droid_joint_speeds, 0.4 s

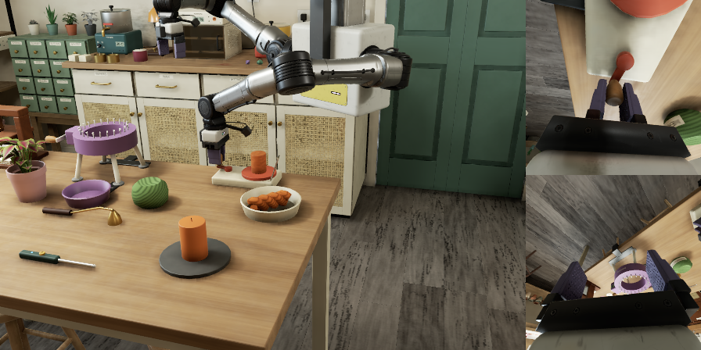R joints 1 116 13 112 119 -92 25, 375 -458 352, 0 0 -100, 0 100 0, 94. L joints 99 -4 -115 87 -79 65 -154, 461 -116 67, 1 -1 -100, 87 49 0, 23. Torso joints 348. Base. Camera 1369 1129 656, -61 -69 -39, -74 67 -3

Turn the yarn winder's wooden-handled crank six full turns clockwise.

[-0.01, 0.00, 0.01, -0.01, 0.00, 0.01, 0.00, 0.00, 0.14, 0.34, -0.12, 0.65, -0.17, -0.15, 0.31, 0.81, 0.001, 0.000, 0.000, 0.000]
